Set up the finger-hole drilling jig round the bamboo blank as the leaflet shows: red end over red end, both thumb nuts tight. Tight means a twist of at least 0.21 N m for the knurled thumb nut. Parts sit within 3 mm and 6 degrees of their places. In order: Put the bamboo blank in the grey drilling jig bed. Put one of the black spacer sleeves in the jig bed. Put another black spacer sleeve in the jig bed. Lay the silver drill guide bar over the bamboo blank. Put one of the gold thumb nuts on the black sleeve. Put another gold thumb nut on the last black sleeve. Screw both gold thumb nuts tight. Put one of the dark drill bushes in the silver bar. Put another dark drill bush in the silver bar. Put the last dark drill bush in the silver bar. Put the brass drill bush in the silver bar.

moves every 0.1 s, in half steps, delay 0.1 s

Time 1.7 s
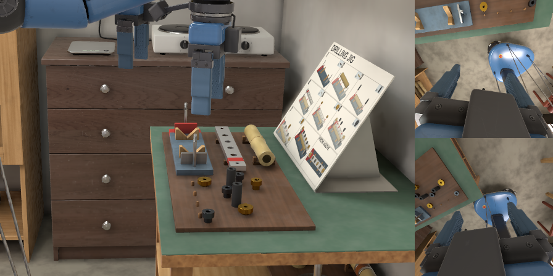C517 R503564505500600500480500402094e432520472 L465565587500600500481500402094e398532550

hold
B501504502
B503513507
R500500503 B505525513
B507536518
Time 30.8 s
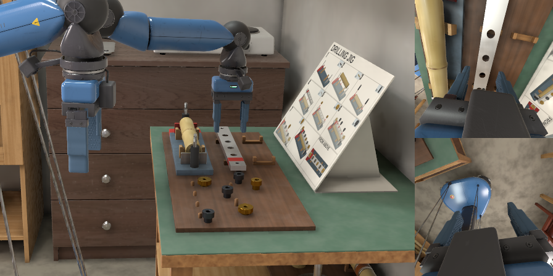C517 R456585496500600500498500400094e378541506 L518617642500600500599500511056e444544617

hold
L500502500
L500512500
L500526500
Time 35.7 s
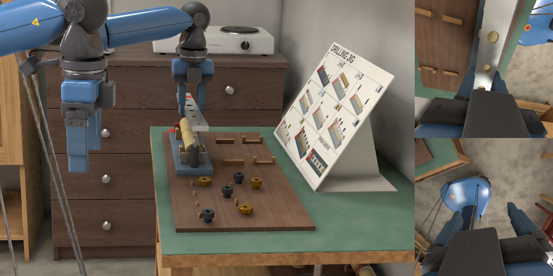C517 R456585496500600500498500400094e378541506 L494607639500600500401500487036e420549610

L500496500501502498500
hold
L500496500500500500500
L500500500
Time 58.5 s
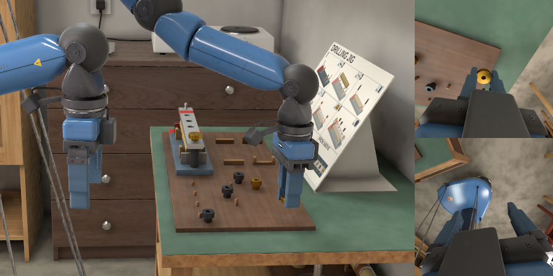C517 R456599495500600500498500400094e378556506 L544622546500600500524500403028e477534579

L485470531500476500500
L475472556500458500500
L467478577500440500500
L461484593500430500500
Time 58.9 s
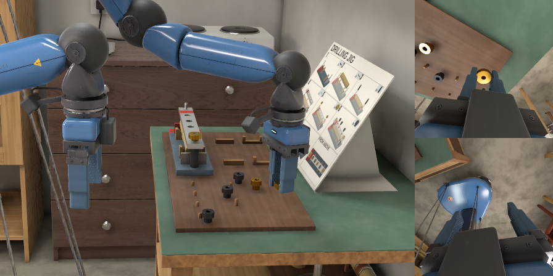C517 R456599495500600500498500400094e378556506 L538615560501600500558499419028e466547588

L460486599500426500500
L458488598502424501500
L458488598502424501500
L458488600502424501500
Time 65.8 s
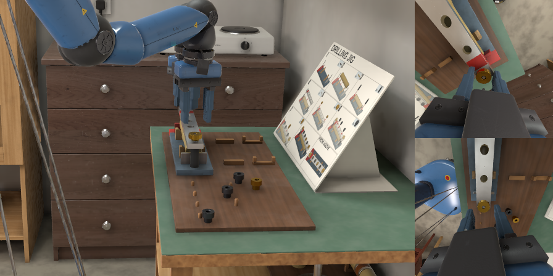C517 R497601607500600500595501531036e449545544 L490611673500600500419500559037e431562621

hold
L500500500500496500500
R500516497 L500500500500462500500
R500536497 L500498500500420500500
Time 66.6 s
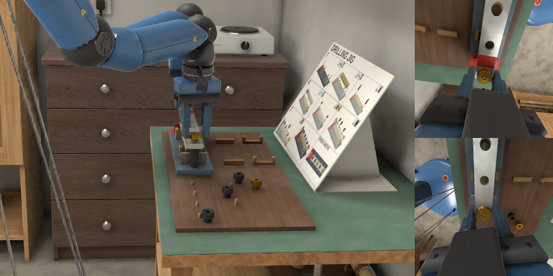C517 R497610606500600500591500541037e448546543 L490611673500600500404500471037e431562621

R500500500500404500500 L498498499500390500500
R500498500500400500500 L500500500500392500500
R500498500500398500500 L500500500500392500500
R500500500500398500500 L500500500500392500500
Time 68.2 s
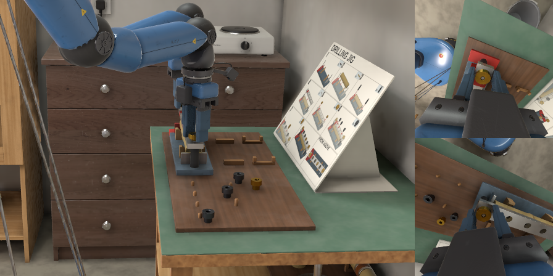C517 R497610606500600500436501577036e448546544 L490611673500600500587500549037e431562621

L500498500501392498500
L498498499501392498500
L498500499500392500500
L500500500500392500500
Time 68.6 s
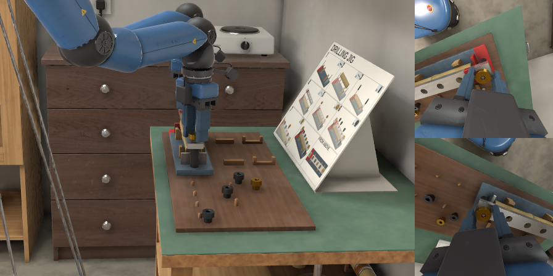C517 R497610606500600500436501577036e448546544 L490611673500600500523500597037e431562620

L500500500500392500500
L500500500500394500500
L500500500500428500500
L500498500500472500500
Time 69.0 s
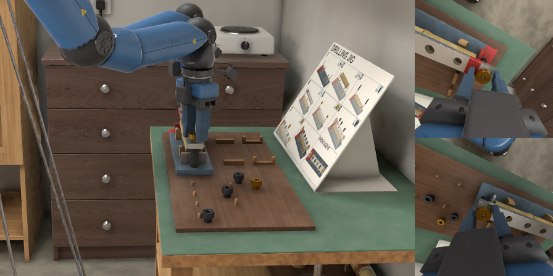C517 R497610606500600500436501577036e448546544 L490611673500600500453500588037e431562621

hold
hold
R500498500500498500483 L500500500500502500482
hold
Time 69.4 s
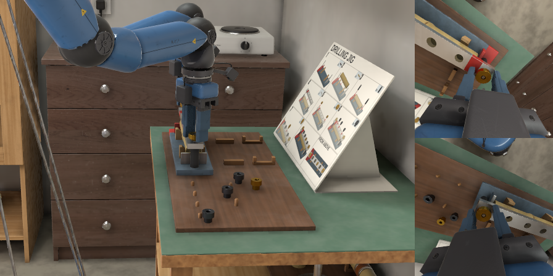C517 R497610606500600499436501577036e448546544 L490611673500600500451500587037e431562621

hold
hold
hold
hold
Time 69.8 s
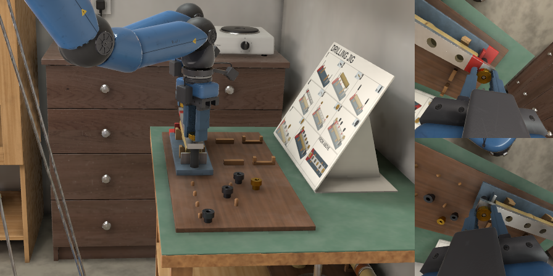C517 R498610606500600499436501577029e448546544 L490611673500600500451500587029e431562621

R497500500500504500500 L500500500500502500500
R497500500500538500500 L500500500500536500500
R499500502500582500500 L500500500500582500500
R499500502500604500500 L498500499500604500500
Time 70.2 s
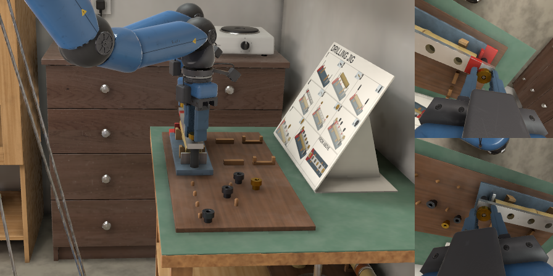C517 R498610606500600499462501593029e448546544 L490611673500600500480500598029e431562621

R499500502501608498500 L499500502500608500500
R499500502501610498500 L499498502500608500500
R498500503500610500500 L499498502500608500500
R498500503502610501500 L499498502500608500500
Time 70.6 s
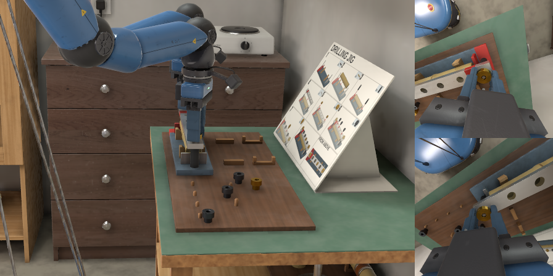C517 R498610606500600499553501585029e448546544 L490611673500600500567500574029e431562620

R498500503503608500500 L500498503500608500500
R498500503501608498500 L499498504498608499500
R499500504500610500500 L499498504498608499500
R499500504500610500500 L499498504500608500500
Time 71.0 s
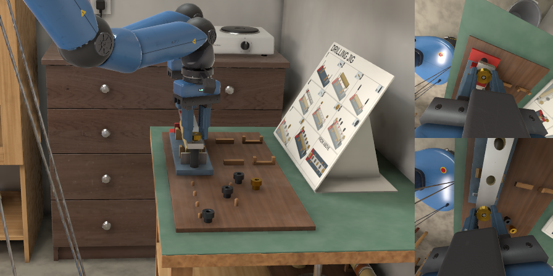C517 R497610606500600499596500528029e448546543 L490611673500600499599500511029e431562621

R499500504501610498500 L502498504501610498500
R499500504501608498500 L502498504501610498500
R499500504501608498500 L502498504501608498500
R501500506501608498500 L502498504501608498500
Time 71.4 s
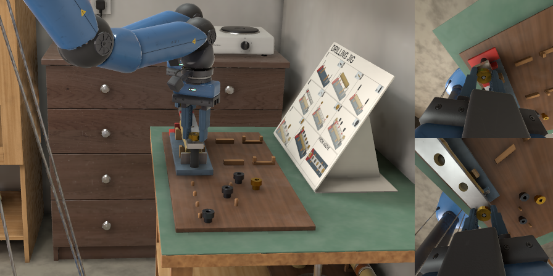C517 R497610606500600499585500448029e448546543 L490611673500600500574500433029e430562620

R501500506501610498500 L504498505501608498500
R502500504501610498500 L505498503501608498500
R502500504501608498500 L503498502501608498500
R502498504501610498500 L503498502500610500500
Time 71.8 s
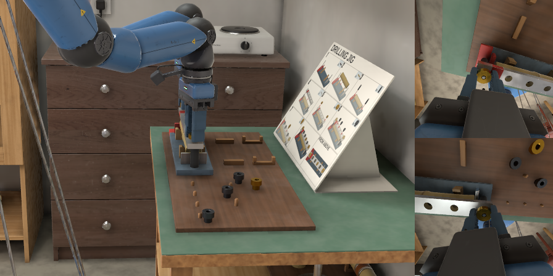C517 R497610606500600499518499402029e448546543 L489611673500600500500500400029e430562620

R502498504501610498500 L503498502500608500500
R502498504501610498500 L504498501500608497500
R502498501501610498500 L504498501498610499500
R502498501501608498500 L503498500500610500500
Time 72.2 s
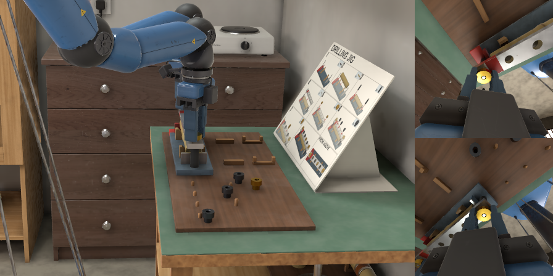C517 R497611606500600499439500421029e448546543 L490611673500600500426500433029e431562621

R502498501501608498500 L503498500498608499500
R502498501501608498500 L503498500498608499500
R502498501501610498500 L503498500501610498500
R502498501501608498500 L501498498501608498500
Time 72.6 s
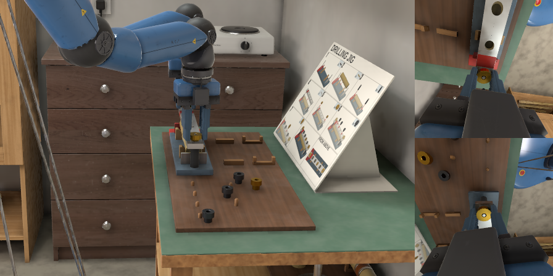C517 R497611606500600499400500492029e448546544 L490611673500600500401500511029e431562621

R500498500501606498500 L501498498500606500500
R500498500501572498500 L501496498498572499500
hold
R500498500500504500500 L500496500500504500500
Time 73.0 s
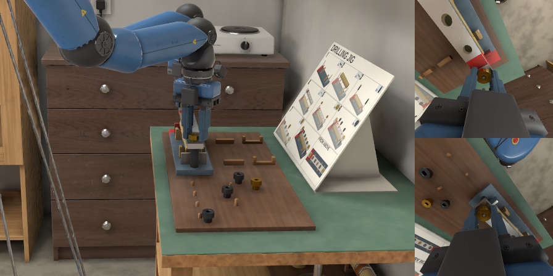C517 R497611606500600500410500544029e448546543 L490611673500600500419500559029e431562621

hold
R500498500500500500510 L500496500500500500510
R500498500500500500508 L500496500500500500508
hold
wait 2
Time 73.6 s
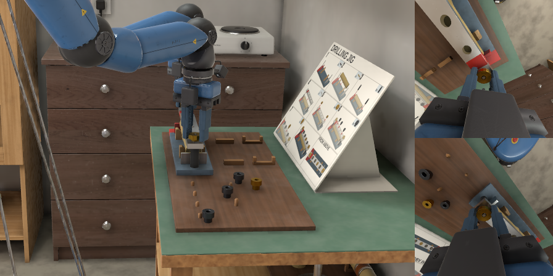C517 R498610606500600500410500544037e448546544 L490610673500600500419500559036e431562621

R498500499 L498500499
R498500499500498500500 L498502499500496500500
R498500499500462500500 L498500499500462500500
R500500500500418500500 L498500499500420500500
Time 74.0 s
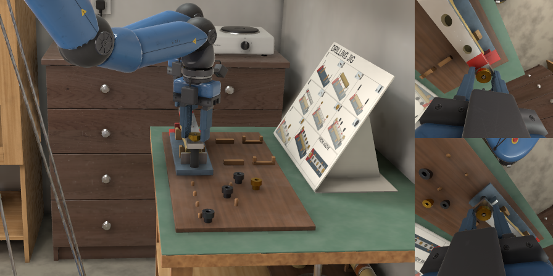C517 R497610606500600500405500532037e448546543 L490611673500600500413500549037e431562621

R500500500500398500500 L500500500500398500500
R500500500500392500500 L500500500500392500500
R498500499500390500500 L500498500500390500500
R498500499500392500500 L498498499500392500500
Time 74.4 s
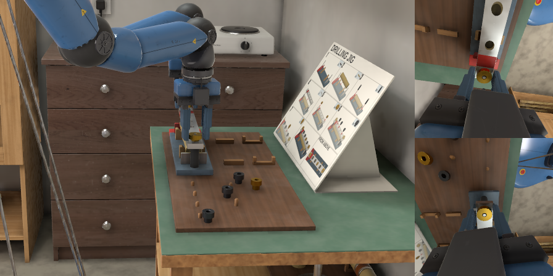C517 R497610606500600500412500453037e448546543 L490611673500600500405500470037e431562621

R500498500500392500500 L500500500500392500500
R500498500500392500500 L500500500500392500500
R500500500500392500500 L501500498500392500500
R500500500500392500500 L500500497500392500500
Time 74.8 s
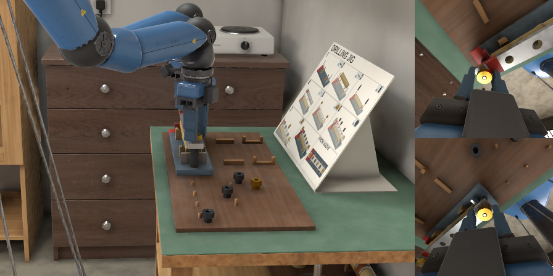C517 R497610606500600500475500403037e448546543 L490611673500600500458500409037e431562621

R500500500500392500500 L498500499500390500500
R500500500500392500500 L500498500500390500500
R498500499500392500500 L500498500500392500500
R500498500498392499500 L500500500500392500500
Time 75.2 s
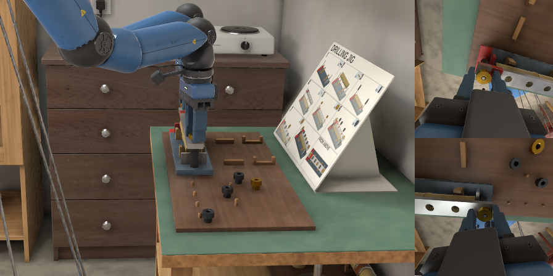C517 R497610606500600500555500416037e448546543 L490611673500600500540500408037e431562620

R500498500498390499500 L500500500500392500500
R500500500500390500500 L500498500498392499500
R500500500499392502500 L500498500498392499500
R498500499500392500500 L500500500500392500500
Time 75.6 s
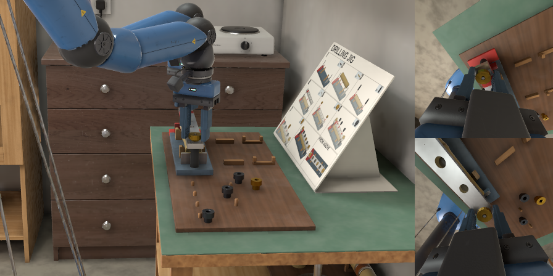C517 R497610606500600500600500496037e448546543 L490611673500600500598500478037e431562621

R500498500500392500500 L500500500500392500500
R500500500500392500500 L498500499500392500500
R500500500500392500500 L498500499500392500500
R498500499500392500500 L500498500500392500500
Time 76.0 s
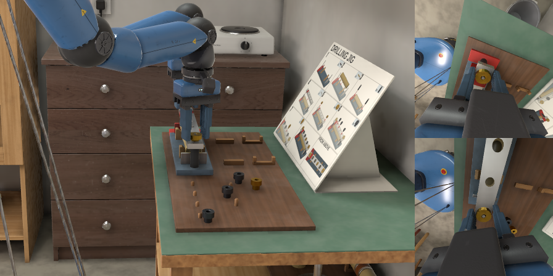C517 R497611606500600500577500564037e448546543 L490611673500600500587500549037e431562620

R500498500500392500500 L500498500500392500500
R500498500500392500500 L500500500500392500500
R500500500500390500500 L500500500500390500500
R500500500500392500500 L500500500500392500500
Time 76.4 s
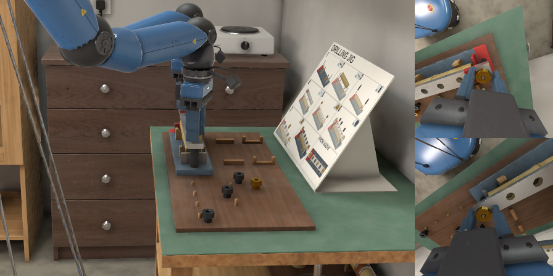C517 R497610606500600500504500600037e448546544 L490611673500600500522500598037e431562621

R500498500500392500500 L500498500500392500500
R500498500500394500500 L500498500500394500500
R500500500501430498500 L500500500500430500500
R500500500501474498500 L500500500500474500500
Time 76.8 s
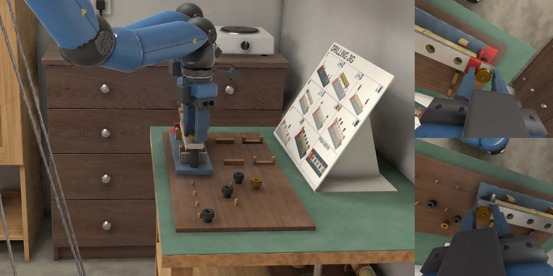C517 R497610606500600500438500578037e448546543 L490611673500600500453500588037e431562621

hold
hold
R498500499500500500482 L498500499500500500483
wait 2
L500498500
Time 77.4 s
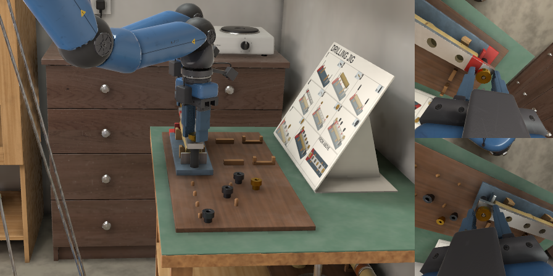C517 R497610606501600500436500577037e448546543 L490611673500600500451500587037e431562621

hold
hold
hold
hold
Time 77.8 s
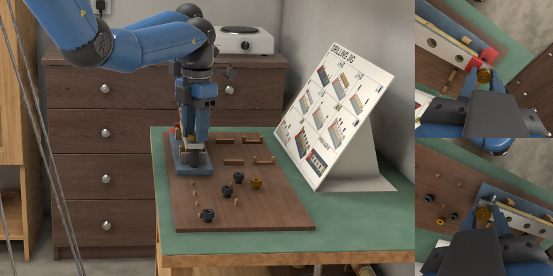C517 R497610606501600500436500577037e448546543 L490611673500600500451500587029e431562621

hold
hold
R499498502500504500500 L500498500500504500500
R499498502500538500500 L500498500500538500500
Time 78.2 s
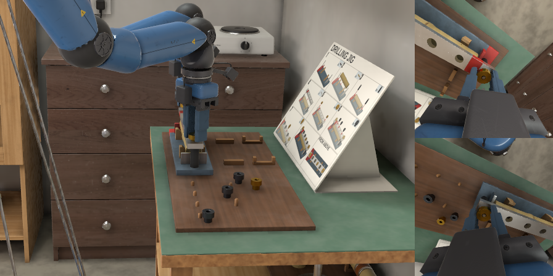C517 R497610606501600500437501578028e448546543 L490611673500600500452500588029e431562621

R499498502502580501500 L500498500500582500500
R499498502502604501500 L500498500500602500500
R499498502500610500500 L500498500500608500500
R499498502500608500500 L500498500500608500500
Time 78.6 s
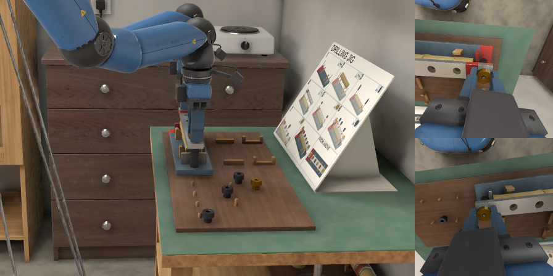C517 R497611606500600499503501600028e448546543 L490611673500600500521500598029e431562621

R499498502502608501500 L500498503500608500500
R499498502500610500500 L500498503500608500500
R499498502500608500500 L500498503501608498500
R499498502501608498500 L500498503500610500500
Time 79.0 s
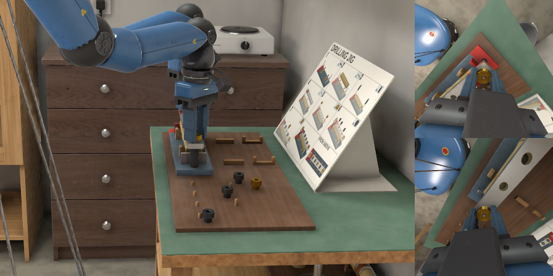C517 R497611606500600499576500565028e448546543 L490611673500600500587500550029e431562620

R500498503501610498500 L500498503500608500500
R500498503501608498500 L500498503501608498500
R500498503501608498500 L500498503500610500500
R500498503501608498500 L500498503500608500500
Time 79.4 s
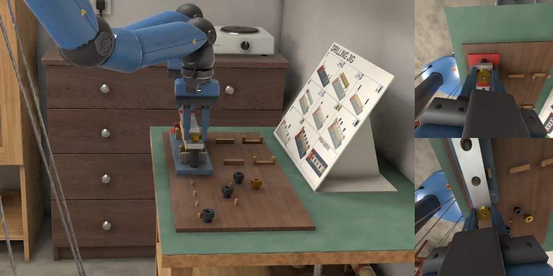C517 R497611606500600499599500487028e448546543 L490611673500600500595500468029e431562620

R500498503501608498500 L502498501500608500500
R500498503501610498500 L502498501500608500500
R500498503501610498500 L502498501498608499500
R500498503501608498500 L502498501498608499500
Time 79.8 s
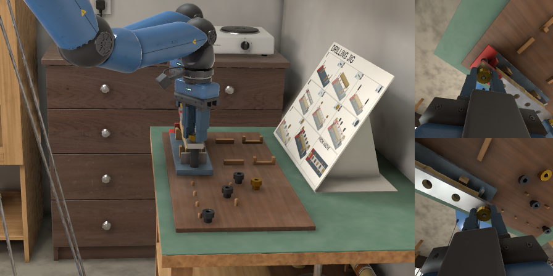C517 R497611606500600500556500417028e448546543 L490611673499600500541500409029e431562621

R500498503501608498500 L502498501501610498500
R500498503501608498500 L502498501501610498500
R500498503501608498500 L502498501500608500500
R500498503500610500500 L502498501500608500500
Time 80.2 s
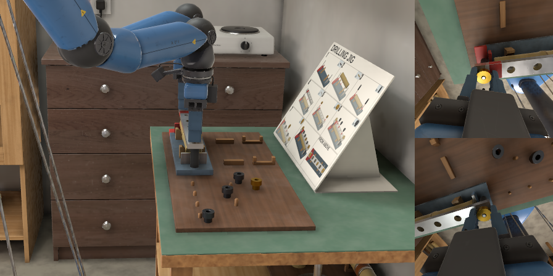C517 R497611606500600500476500403028e448546543 L490611673500600500459500409029e431562620

R500498503500608500500 L502498501498608499500
R500498503501608498500 L502498501498608499500
R500498503501608498500 L502498501500608500500
R502498501500608500500 L502498501500608500500
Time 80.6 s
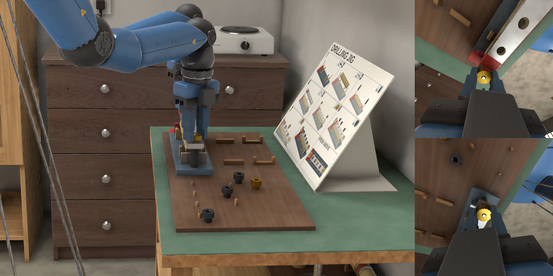C517 R497611606500600500412500452028e448546543 L490611673500600500405500469029e431562620

R502498501500608500500 L502498501500608500500
R502496501501610498500 L502496501500610500500
R499496502501606498500 L502496501500606500500
R499496502500570500500 L500496500500570500500
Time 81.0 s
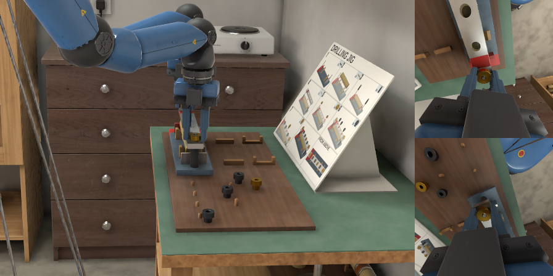C517 R497611606500600500405500533028e448546543 L490611673500600500413500549029e431562621

R499496502500528500500 L500496500501528498500
hold
hold
R499496502501498498510 L500496500498500499510
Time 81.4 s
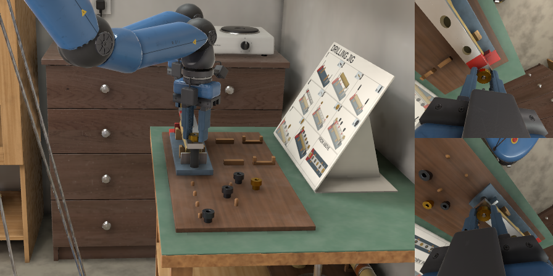C517 R497611606500600500410500544028e448546543 L490611673500600500420500560029e430562620

R499496502501498498509 L500496500498500499508
hold
hold
L500498500500498500500
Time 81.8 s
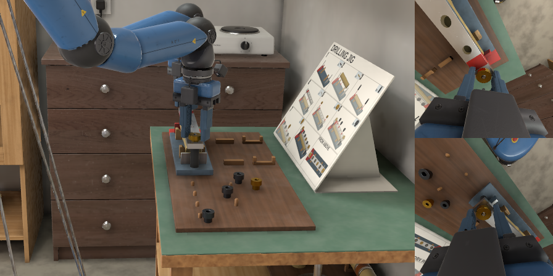C517 R497610606500600500410500544037e448546543 L490610673500600500420500560037e431562621

hold
R501502498500496500500 L498502499500498500500
R501500498500462500500 L498500499500462500500
R500500500500420500500 L500500500500418500500
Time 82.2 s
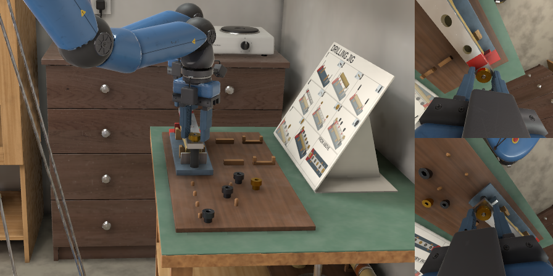C517 R497610606500600500403500524037e448546543 L490611673500600500409500541037e431562621

R500500500500398500500 L500500500500398500500
R500498500498392499500 L498500499500392500500
R500498500498392499500 L498498499500392500500
R500500500499392502500 L500498500500392500500
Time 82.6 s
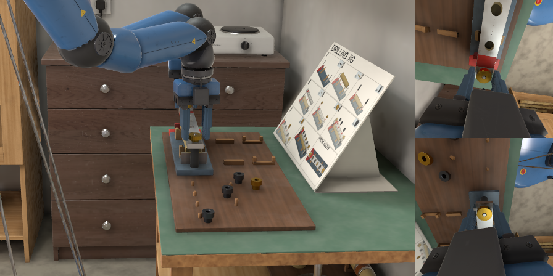C517 R497610606501600500411501454037e448546543 L490611673500600500404500470037e430562620

R498500499499390502500 L500500500500392500500
R498498499500392500500 L500500500500392500500
R500500500500392500500 L500500500500392500500
R500500500500392500500 L500498500500390500500
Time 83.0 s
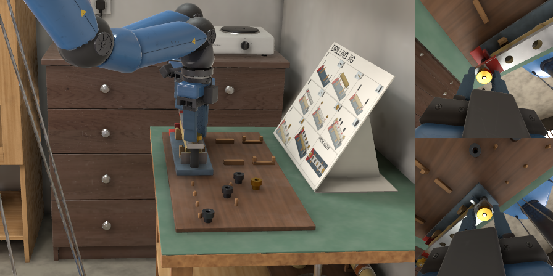C517 R497610606500600500475500403037e448546543 L490611673500600501458501409037e430562620

R500498500500392500500 L500498500500392500500
R500500500500392500500 L500500500500392500500
R500500500500392500500 L498500499498392499500
R500500500500392500500 L498500499498392499500
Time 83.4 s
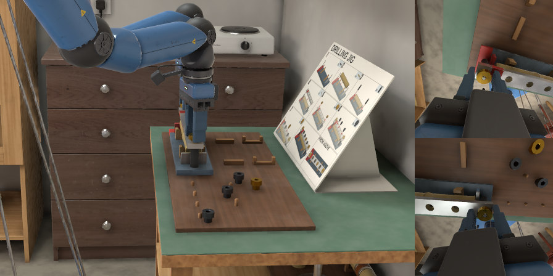C517 R497610606500600500555500417037e448546543 L490611673500600500539500408037e430562620

R498498499498390499500 L500500500500392500500
R498498499498392499500 L500498500500392500500
R500500500499392502500 L500498500500392500500
R500500500499392502500 L500500500500392500500
